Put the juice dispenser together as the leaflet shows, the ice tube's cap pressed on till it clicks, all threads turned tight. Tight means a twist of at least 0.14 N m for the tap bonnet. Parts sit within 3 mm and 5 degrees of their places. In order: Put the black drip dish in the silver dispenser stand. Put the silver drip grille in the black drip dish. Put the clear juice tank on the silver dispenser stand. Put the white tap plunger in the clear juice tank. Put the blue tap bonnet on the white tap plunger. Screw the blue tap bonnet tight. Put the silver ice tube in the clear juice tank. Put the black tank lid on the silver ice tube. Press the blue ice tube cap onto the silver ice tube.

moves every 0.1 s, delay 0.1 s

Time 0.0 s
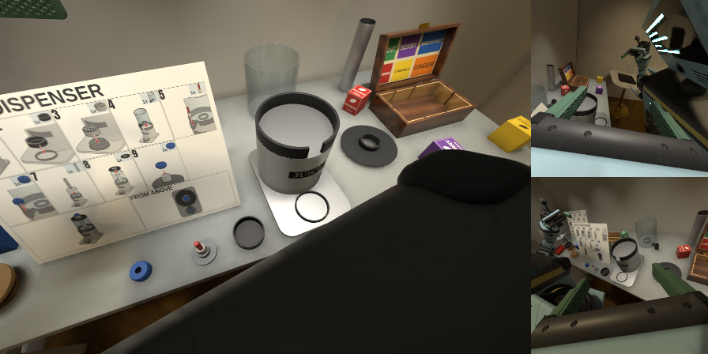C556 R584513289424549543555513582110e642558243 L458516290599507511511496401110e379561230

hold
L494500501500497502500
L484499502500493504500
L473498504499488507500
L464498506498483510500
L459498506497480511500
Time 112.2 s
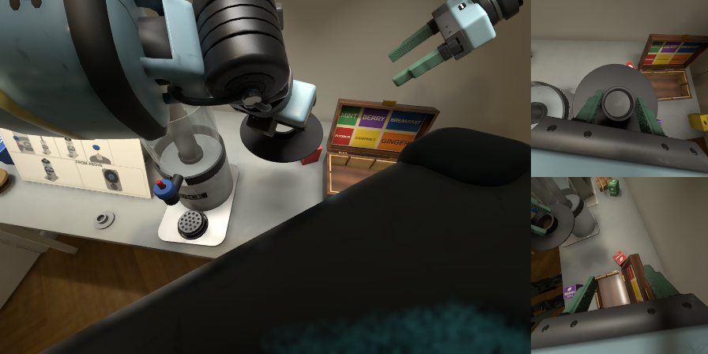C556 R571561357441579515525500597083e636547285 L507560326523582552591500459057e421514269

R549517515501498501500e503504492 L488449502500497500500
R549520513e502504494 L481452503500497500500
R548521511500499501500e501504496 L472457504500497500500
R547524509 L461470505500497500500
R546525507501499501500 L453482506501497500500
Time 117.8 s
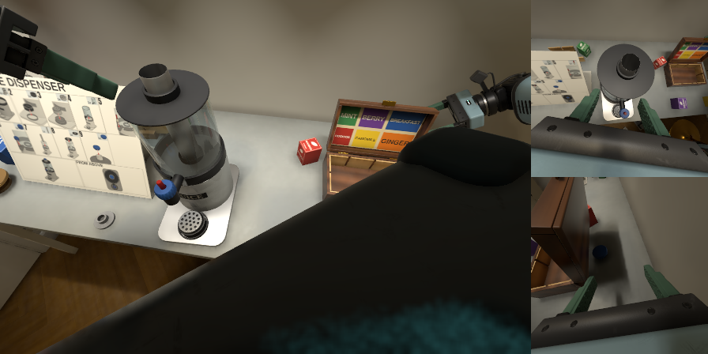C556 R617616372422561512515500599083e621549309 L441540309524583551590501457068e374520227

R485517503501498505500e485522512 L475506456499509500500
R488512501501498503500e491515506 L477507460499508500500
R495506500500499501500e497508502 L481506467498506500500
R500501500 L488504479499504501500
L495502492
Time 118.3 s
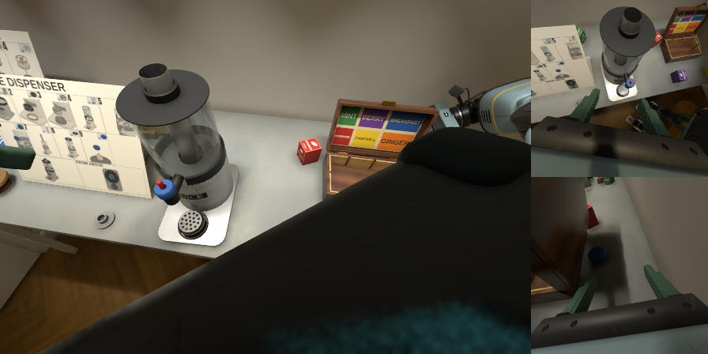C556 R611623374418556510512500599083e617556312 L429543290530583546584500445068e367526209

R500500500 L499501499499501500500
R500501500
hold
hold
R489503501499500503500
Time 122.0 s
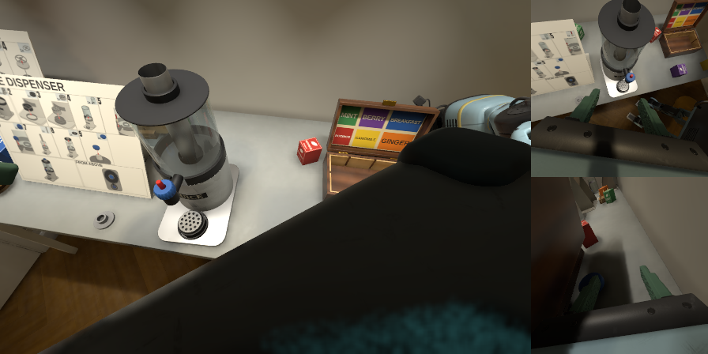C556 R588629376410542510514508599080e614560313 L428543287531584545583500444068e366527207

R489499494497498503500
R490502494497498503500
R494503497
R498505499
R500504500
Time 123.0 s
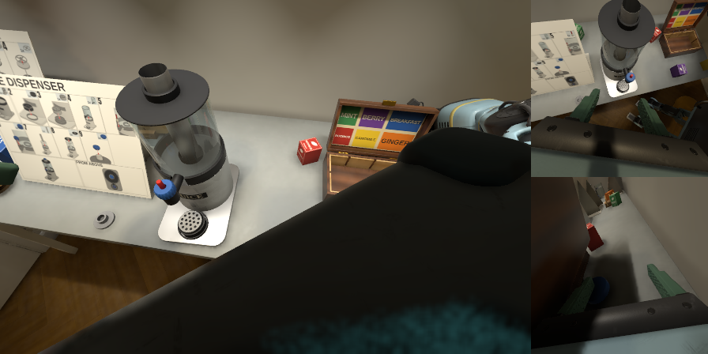C556 R584631375408538506511513599094e612564315 L428543287531584545583500444068e366527207

R506502503
R504502503
R502503502
hold
hold
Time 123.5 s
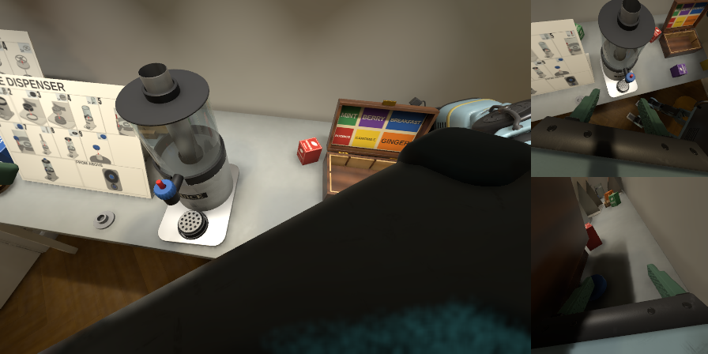C556 R586631376408538506511513599094e610566316 L428543287531584545583500444068e366527207

R500500500
R498498501501501499500
R494498503501505501500
R490498504501508502500
R489499504501509502500
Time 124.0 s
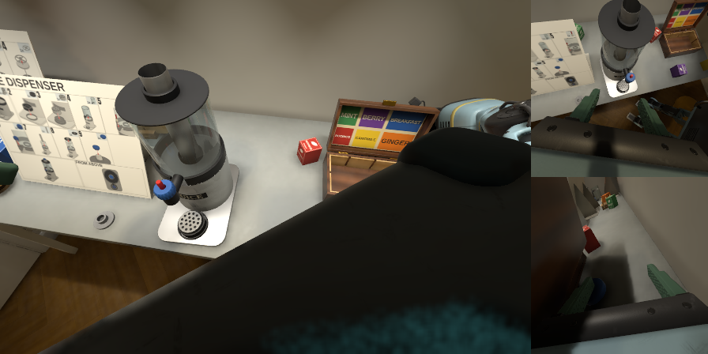C556 R584630376408537510516512598094e612563314 L428543287531584545583500444068e366527207

R490500504501508502500
R493504502500505501500
R496505501
hold
R501501500
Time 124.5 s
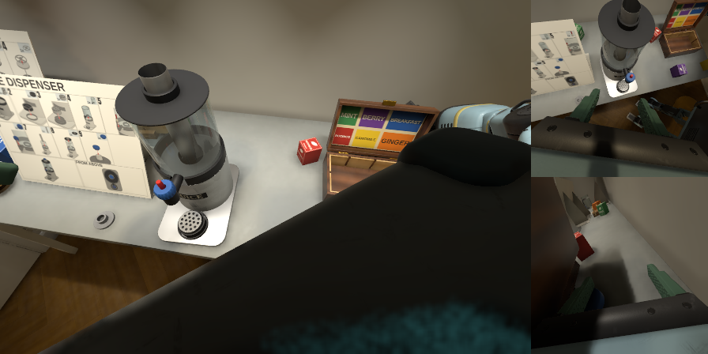C556 R580631378408535520525512596094e616560312 L428543287531584545583500444068e366527207

R504501500
R507501501
R509501502
R509500502
R508500502
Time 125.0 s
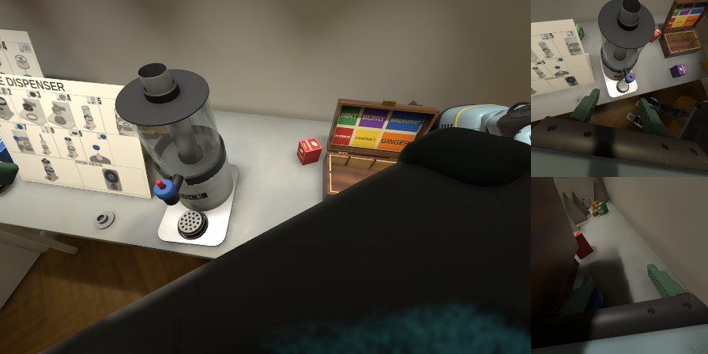C556 R584631378409535520525512596094e615562312 L428543287531584545583500444068e366527207

R506500502
R504501501
hold
hold
hold
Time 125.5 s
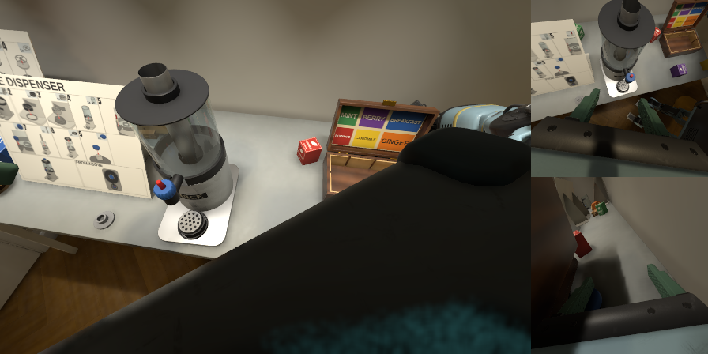C556 R586631379408535520525512596094e614563313 L428543287531584545583500444068e366527207

R497499496502497499500e500495502
R494498492504493499500
R494498491504492499500
R497499491502492499500 L500500500
R501499493502493500500
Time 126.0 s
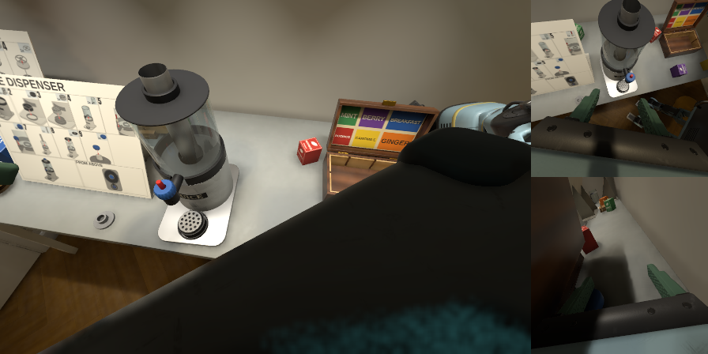C556 R583631376408536512516507598094e614562313 L428543287531584545583500444068e366527207

R505500495502494499500
R510501496503493497500
R515501496503493495500
R519501497503495494500
R521500499503498493500
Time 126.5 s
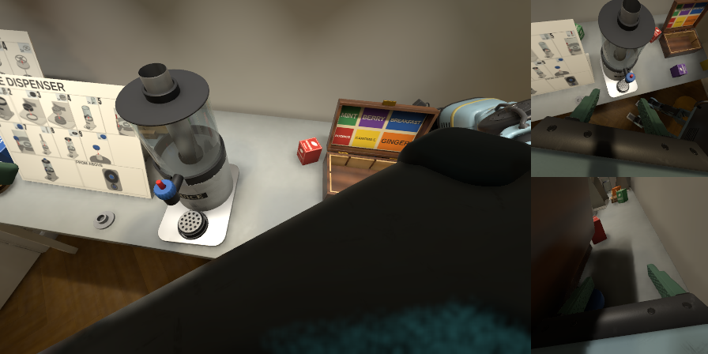C556 R590631373409542502503502600094e611565315 L428543287531584545583500444068e366527207

R522500500502501492500
R522500502501503492500
R521501504500504492500
R518501505499505493500
R514500504499505495500
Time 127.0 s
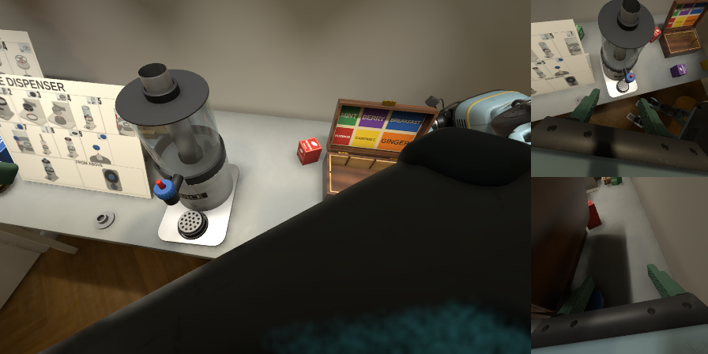C556 R601631374416554507509500600094e614561313 L428543287531584545583500444068e366527207

R509498502500504496500
R506494501500502497500
R506491498500500497500
R510492494
R515495490500499499500
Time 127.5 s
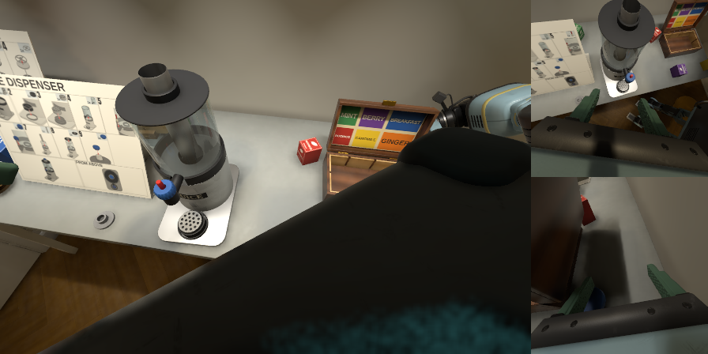C556 R606628373420559510512500599094e619555310 L428543287531584545583500444068e366527207

R520496487500499498500
R521496487500498498500
R520496487500498499500
R517497489500498499500
R511498494
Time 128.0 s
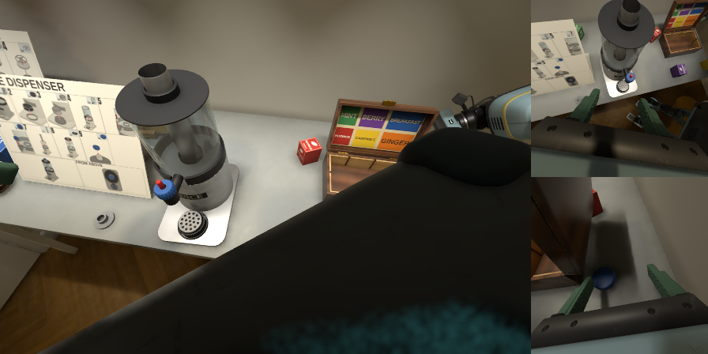C556 R616626367421561508509500600094e622554307 L428543287531584545583500444068e366527207

hold
R500500500
hold
hold
R501500500
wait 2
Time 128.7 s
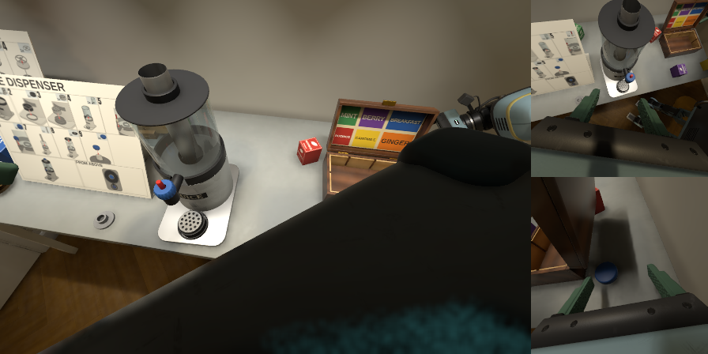C556 R618626366421561507509500600094e622555307 L428543287531584545583500444068e366527207

hold
R497505491499499498473
R493509483499497497500
R489510483500496498500
R485511487501497498500
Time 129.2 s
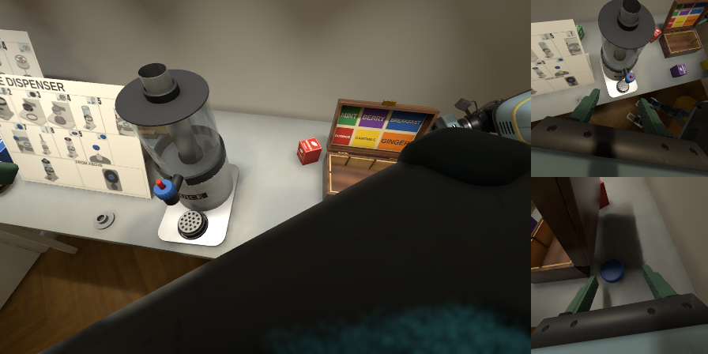C556 R616628361423563504506500600071e625552304 L428543287531584545583500444068e366527207

R484510493
R485507498
R490504500
hold
R500500500
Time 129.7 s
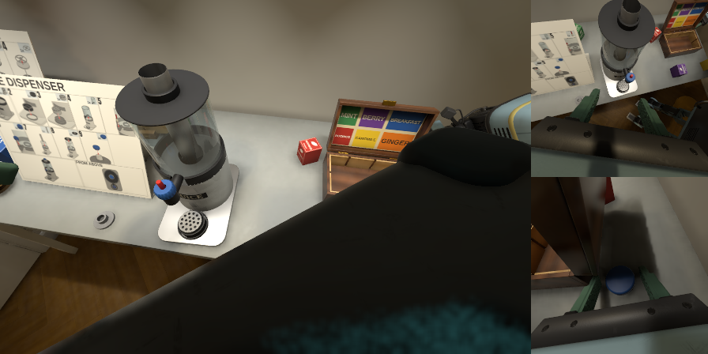C556 R609632359424564503504499600067e627549301 L428543287531584545583500444068e366527207

R500500500499500500460
R500501500499500500460
R500501500500500500460
R500501500500500500490
R500501500500500500490
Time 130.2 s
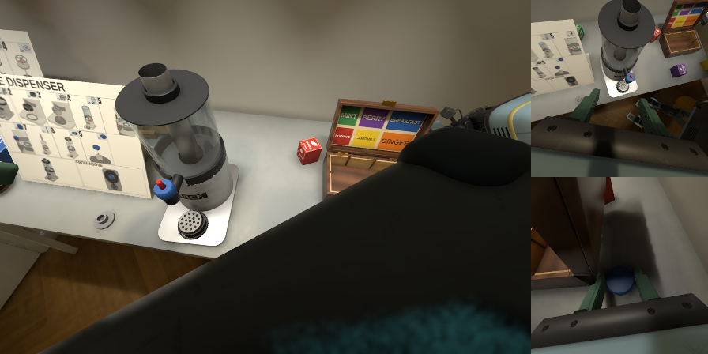C556 R609632359423564503504500600048e627550301 L428543287531584545583500444068e366527207

R500501500500500500490
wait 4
R508496507500502501500
R517489514500504503500
R522477519500505503500
R522466521501506503500
R516455516
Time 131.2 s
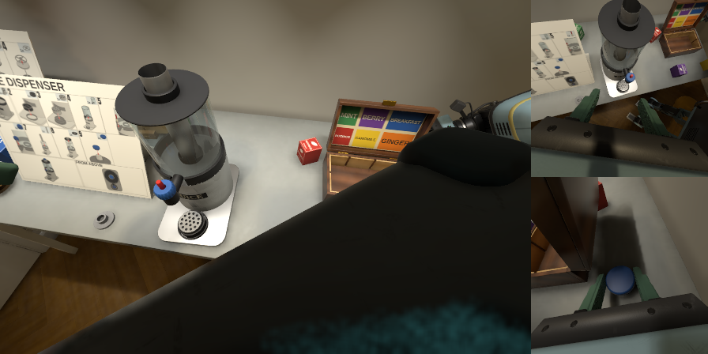C556 R616625365422562508510500599048e625551304 L428543287531584545583500444068e366527206

R509449511500501500500
R505446508
R503446507
R502447507500500499500
R499448506
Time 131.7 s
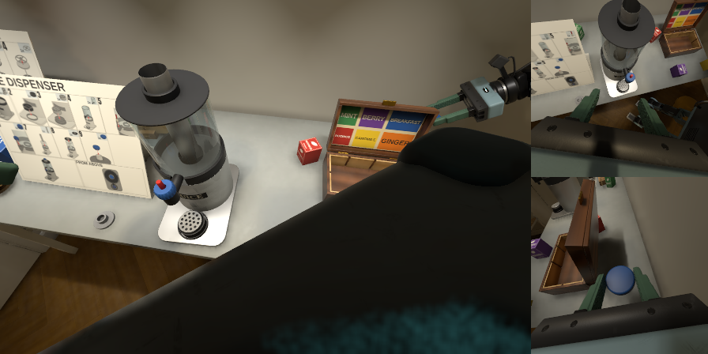C556 R620597371422562510513500599048e629544298 L428543287531584545583500444068e366527207

R487451502
R474457498500500500500
R462468494500501500500
R453479490e513504475
R449485489500502501500e510507479
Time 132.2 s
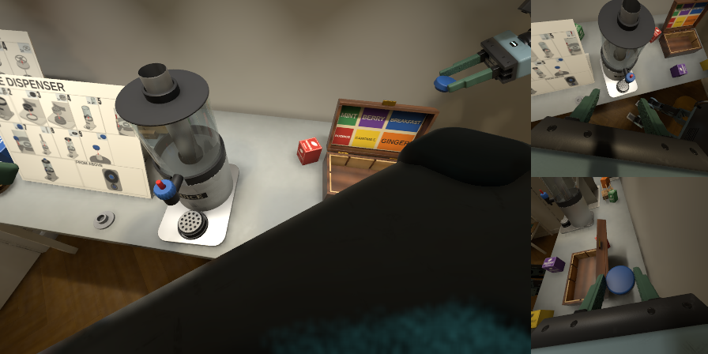C556 R607575371423563511514500599048e635541288 L428543287531584545583500444068e366527207

R449487489500502501500e507505484
R449487488500502501500
R449487488500502501500
R448486488499502501500
R450484489499502501500
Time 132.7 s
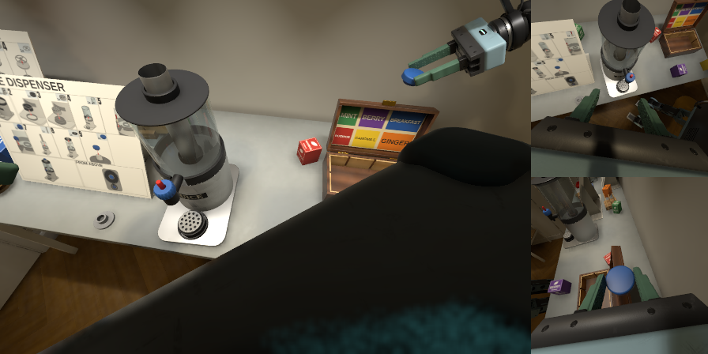C556 R582568365423562514518499598048e637543282 L428543287531584545583500444068e366527207

R450482490500502500500
R451481490500502500500
R452480490500502500500
R453478491500503500500
R452477491500503500500
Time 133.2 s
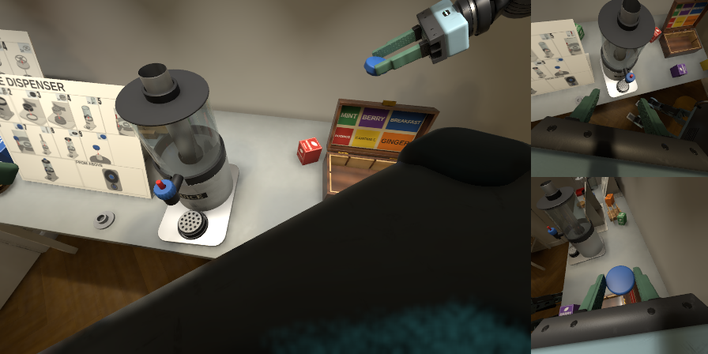C556 R552556360424562518522500597048e635540289 L428543287531584545583500444068e366527207

R452477491500503500500
R453477491500503500500
R453477490500503500500
R453477491500503500500
R452478491500503500500e473487532 Le499500500
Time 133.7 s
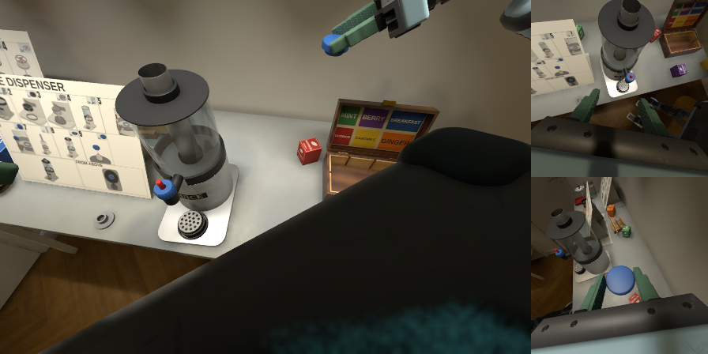C556 R526543355425563522528499596048e625537305 L428543287531584545583500444068e366527207

R451480489e471484532
R451482488500502500500e468484530
R451489486499502500500e465485529
R450491485500502500500e462484526
R450496484e460485524
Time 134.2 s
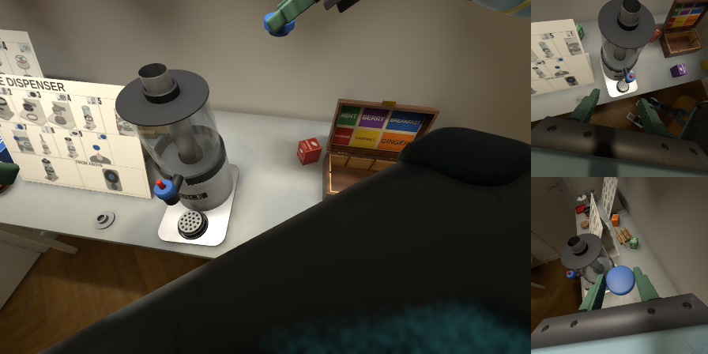C556 R498534349426563524532500595048e606528322 L428543287531584545583500444068e366527207

R449499482500501500500e458486522
R450503481e456487519
R451506481e455488516
R451506480500500500500e453489514
R453507481e453490510
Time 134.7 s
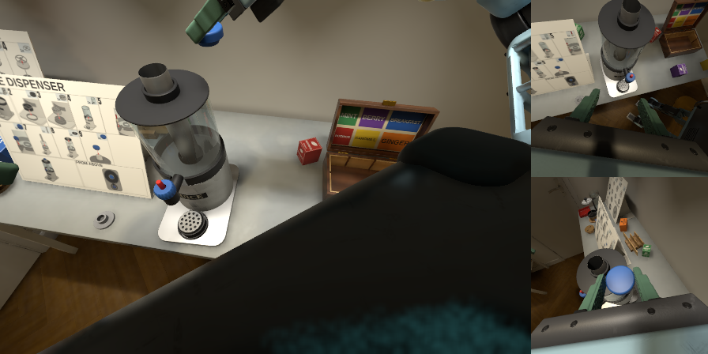C556 R473535340427564526533500594048e587523330 L428543287531584545583500444068e366527207

R460506484500500500500
R469504487
R483502493
R495501498
R500500500499500500500
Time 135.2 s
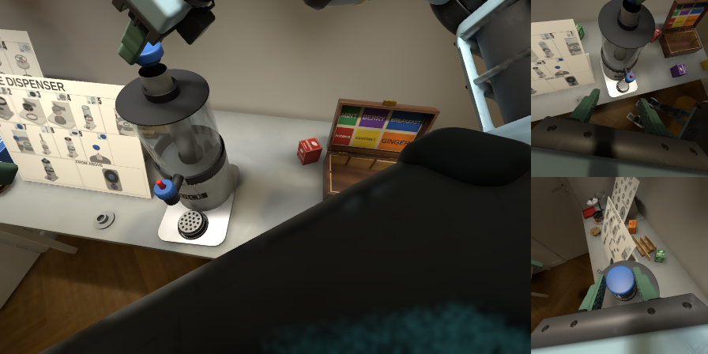C556 R454537332427564526533499594048e567519334 L428543287531584545583500444068e366527207

hold
hold
hold
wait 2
R500501499
R500502499
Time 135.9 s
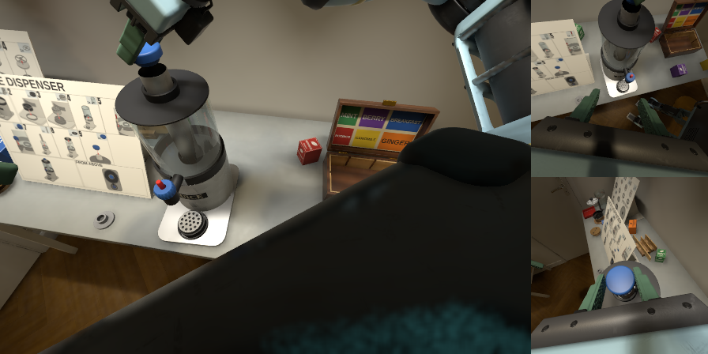C556 R454537332427564525533500594048e567519334 L428543287531584545583500444068e366527207

R500507499
R500511500
R500512500
R500510500
R500506500
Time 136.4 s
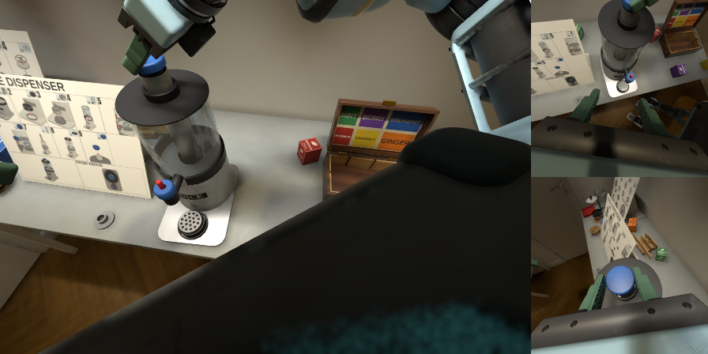C556 R454542332428564525533500594048e567522335 L428543287531584545583500444068e366527207

hold
hold
R500505500
R499508500
R499510500
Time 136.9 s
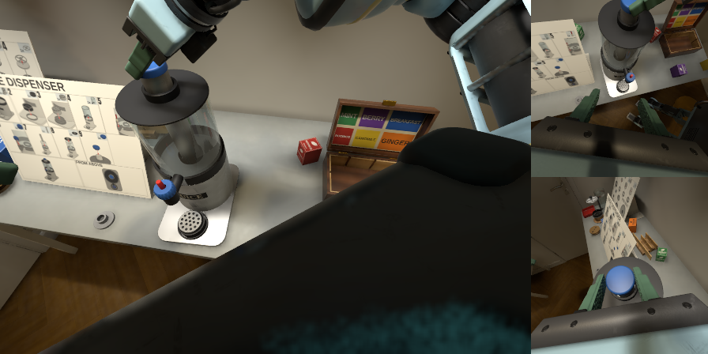C556 R453543332427563526533500594048e568522335 L428543287531584545583500444068e366527207

R499513501
R499513501
hold
R499510500
R500507500
R500504500
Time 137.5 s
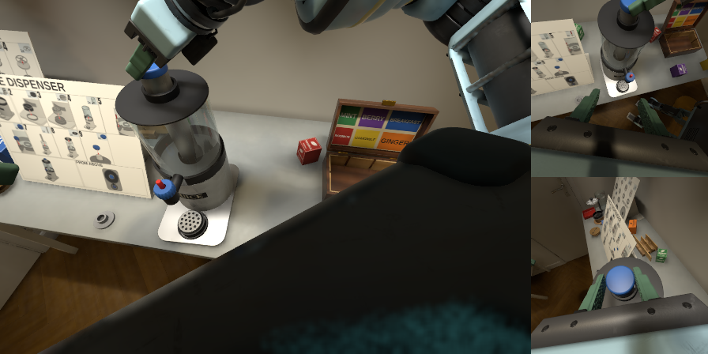C556 R453543332426562526533500594048e568523335 L428543287531584545583500444068e366527207

R500502500
hold
R500501500
hold
hold
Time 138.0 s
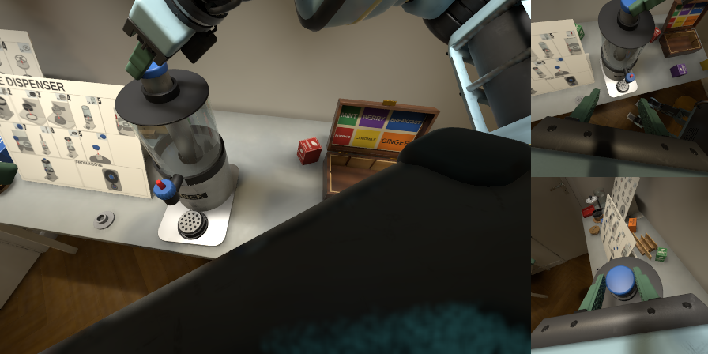C556 R454543332427564525533500594048e568522335 L428543287531584545583500444068e366527207

R500501499500500499514
hold
R500501500
hold
hold
hold
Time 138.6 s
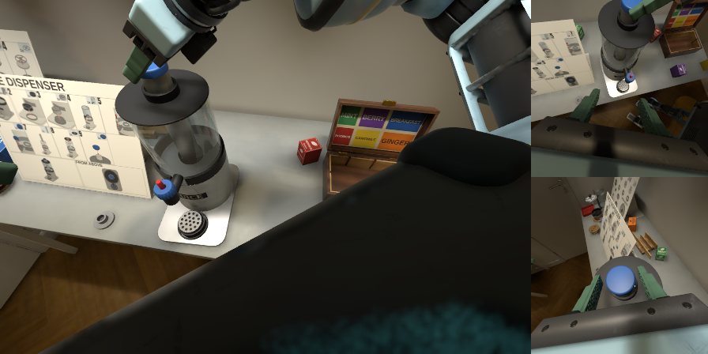C556 R454543332428564525533500594062e567522335 L428543287531584545583500444068e366527207

R500490500e502491498
R503481499
R516478494
R530482490
R540485488
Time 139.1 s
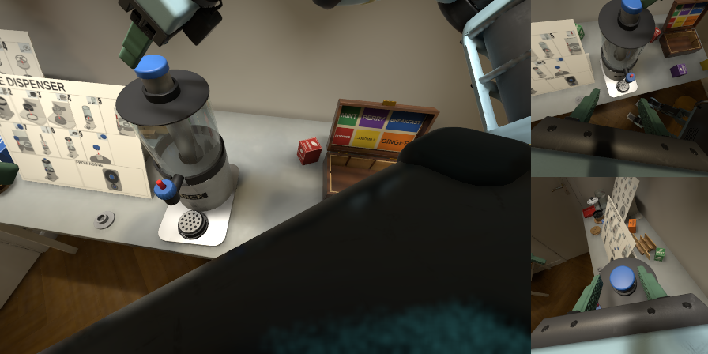C556 R458536330428564525533500594062e570518334 L428543287531584545583500444068e366527207

R544489486
R544490485
R542491486
R535493488
R527494491e525499488
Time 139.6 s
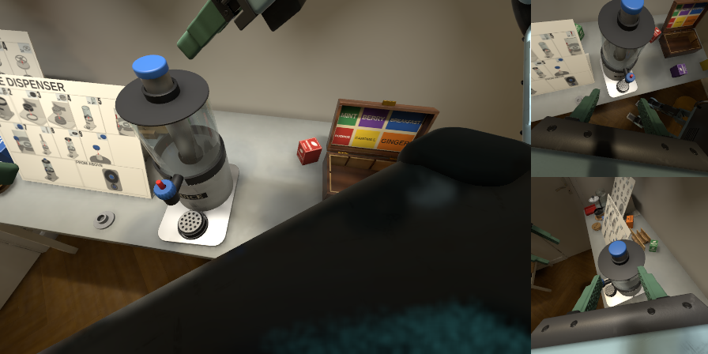C556 R483529322427564525533500594062e593519327 L428543287531584545583500444068e366527207

R515497495
hold
hold
R500500501
hold
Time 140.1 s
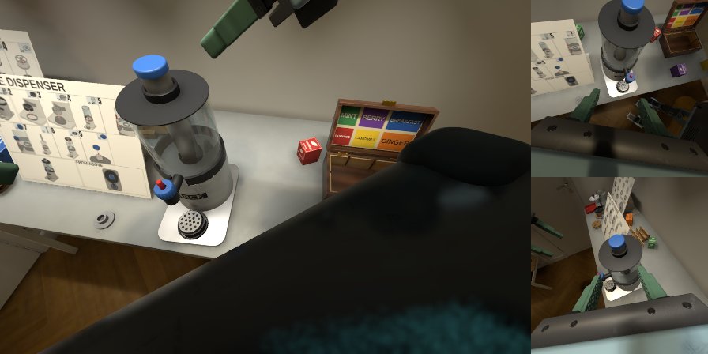C556 R487528321428564525533500594062e597519325 L428543287531584545583500444068e366527207

hold
hold
hold
hold
hold
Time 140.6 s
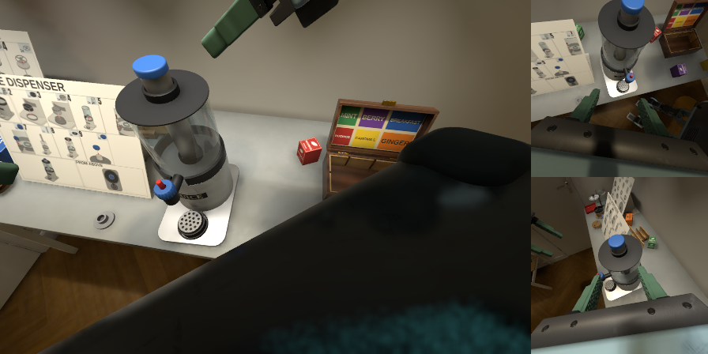C556 R487528321428564525533500594062e597519325 L428543287531584545583500444068e366527207

hold
hold
hold
hold
hold
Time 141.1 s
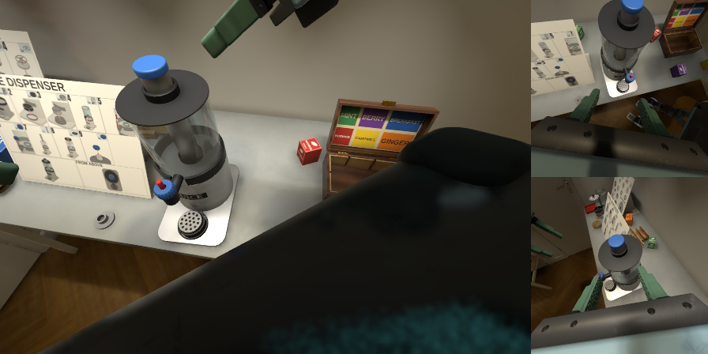C556 R487528321427564525533500594062e597519325 L428543287531584545583500444068e366527207

done
